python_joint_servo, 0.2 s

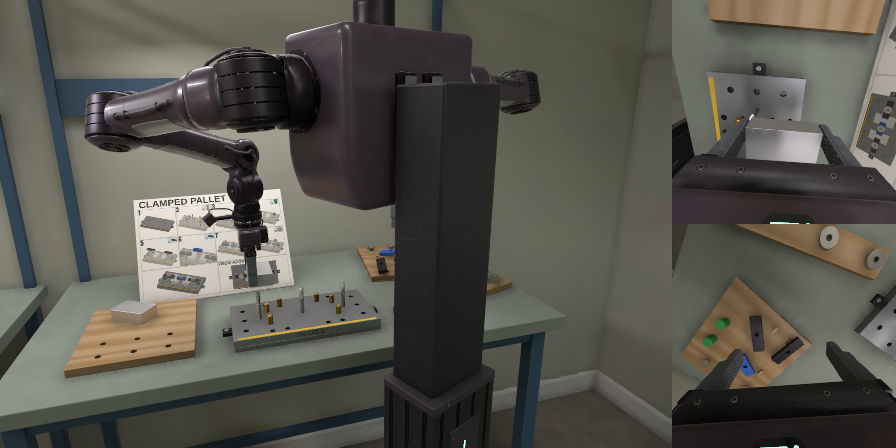R joints 65 90 -79 122 -78 -7 105, 333 -383 189, 0 0 -100, -28 96 0, 110. L joints 83 29 -107 106 -72 -12 53, 397 87 126, 0 1 -100, 92 -39 0, 90. Torso joints 889. Base. Camera -537 547 525, 76 -59 -27, -62 -79 -2
right.servo_j([1.141, 1.573, -1.385, 2.133, -1.361, -0.131, 1.837])
right.gripper.move(0.110)
left.servo_j([1.440, 0.506, -1.859, 1.846, -1.264, -0.212, 0.923])
left.gripper.move(0.090)
torso.move(0.889)
base.move(0.000, 0.000, 0.000)

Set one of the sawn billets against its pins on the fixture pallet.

right.servo_j([1.140, 1.572, -1.386, 2.133, -1.359, -0.132, 1.837])
left.servo_j([1.474, 0.389, -1.908, 1.915, -1.247, -0.211, 1.103])
left.gripper.move(0.080)
